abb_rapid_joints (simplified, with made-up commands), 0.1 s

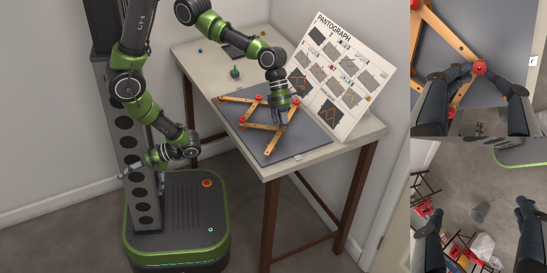R joints -14 -29 63 11 -105 14, -83 -238 718, -52 -11 -85, 85 -6 -52, 126, tips 0 -75 146, 12 74 147, -12 74 147. L joints -44 6 78 25 -52 131, 411 -129 856, 9 3 -100, 15 -99 -2, 20, tips 0 18 146, 12 -19 147, -12 -19 146. Torso joints 779. Base. Camera 125 -1244 1869, 2 73 -69, 100 -6 -4
T_ROB_R: MoveAbsJ [-14.0,-28.6,62.9,11.0,-105.4,14.1], v10, fine, tool0;
T_ROB_R: g_MoveTo 126.1;
T_ROB_R: Set_thumb [0.0,-74.9,145.6];
T_ROB_R: Set_index [11.5,73.6,146.7];
T_ROB_R: Set_middle [-11.5,73.6,146.7];
T_ROB_L: MoveAbsJ [-43.7,6.4,77.6,24.5,-51.7,130.8], v10, fine, tool0;
T_ROB_L: g_MoveTo 20.3;
T_ROB_L: Set_thumb [0.0,18.4,145.7];
T_ROB_L: Set_index [11.5,-19.2,146.6];
T_ROB_L: Set_middle [-11.5,-18.8,146.5];
Set_torso [779.0];
Set_base [0.0,0.0,0.0];

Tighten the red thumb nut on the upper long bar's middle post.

T_ROB_R: MoveAbsJ [-15.4,-28.6,63.0,12.4,-105.2,15.0], v60, fine, tool0;
T_ROB_L: MoveAbsJ [-44.8,5.3,78.6,19.5,-47.2,139.8], v200, fine, tool0;
T_ROB_L: g_MoveTo 16.6;
T_ROB_L: Set_thumb [0.0,17.5,145.7];
T_ROB_L: Set_index [11.5,-18.2,146.6];
T_ROB_L: Set_middle [-11.5,-13.8,146.5];
Set_base [0.9,-0.4,0.0];
